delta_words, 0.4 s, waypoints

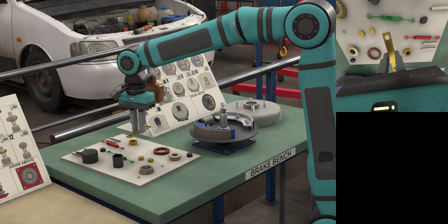R -124 584 1692, 0 100 0, -85 0 53, 17. Camera 1466, -2 30 95, 100 5 0

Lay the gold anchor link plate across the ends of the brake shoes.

R right 43 up 102 cw 3 close 7
